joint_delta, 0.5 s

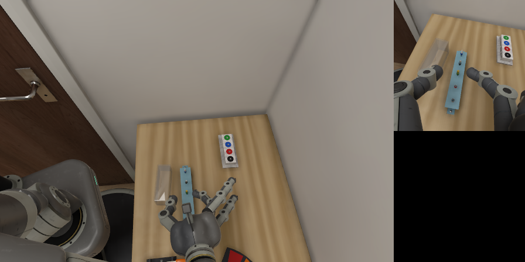R joints 72 17 27 124 11 91 -81, 403 -101 123, 20 78 -60, 97 -22 4, 42, tips 0 -42 176, 30 125 157, 0 23 178, -30 125 157. Torso joints 594. Camera 354 -250 763, 22 45 -87, 90 -44 0

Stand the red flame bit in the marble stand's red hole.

R511494471569597403513478t500513499i500500500m500491498r500500500
